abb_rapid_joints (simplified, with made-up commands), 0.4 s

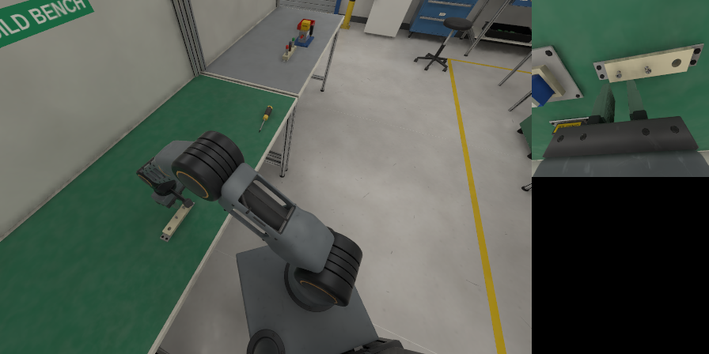R joints -45 51 82 0 47 -7, 437 381 61, -1 0 -100, -79 61 1, 22. Torso joints 540. Base. Camera 9 148 737, 55 -15 -82, -26 -97 0
MoveAbsJ [-45.2,51.1,81.9,0.4,47.1,-7.5], v10, fine, tool0;
g_MoveTo 22.3;
Set_torso [540.2];
Set_base [0.0,0.0,0.0];

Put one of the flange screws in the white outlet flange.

MoveAbsJ [-45.2,51.6,81.9,0.4,46.7,-7.5], v10, fine, tool0;
